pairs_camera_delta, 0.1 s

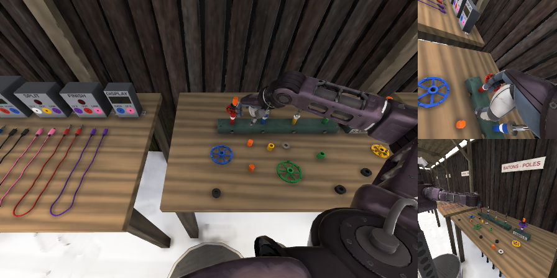R 128 -72 588, 1 61 80, -58 -65 50, 41, tips 13 13 104, 20 66 105, 5 66 105, -8 35 53, -18 33 48. Base. Camera 559, 0 -62 -79

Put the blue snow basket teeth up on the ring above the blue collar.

position x=-36 y=+39 z=+3 rotation rx=-0.3 ry=-0.2 rz=+0.0 thumb thumb_x=+0 thumb_y=+0 thumb_z=+0 index index_x=+0 index_y=+0 index_z=+0 middle middle_x=+0 middle_y=+0 middle_z=+0 ring ring_x=+0 ring_y=+0 ring_z=+2 little little_x=+0 little_y=+0 little_z=+1 | base forward=+0 left=+0 turn_left=+0.0
